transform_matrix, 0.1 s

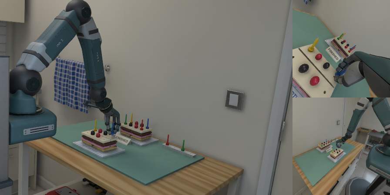R 529 27 112, 4 -5 -100, 99 10 4, 12, tips 15 33 124, 24 60 125, 7 60 126. Base. Camera -469 -996 572, 76 63 -19, 65 -75 10
matrix: -0.095 0.995 0.043 0.529 0.994 0.097 -0.048 0.027 -0.052 0.039 -0.998 0.112; gripper: 0.012; thumb: 0.015 0.033 0.124; index: 0.024 0.060 0.125; middle: 0.007 0.060 0.126
base: 0.000 0.000 0.000

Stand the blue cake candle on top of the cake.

matrix: -0.094 0.995 0.043 0.528 0.994 0.097 -0.048 0.026 -0.052 0.038 -0.998 0.108; gripper: 0.000; thumb: 0.015 0.036 0.124; index: 0.024 0.058 0.125; middle: 0.007 0.059 0.125
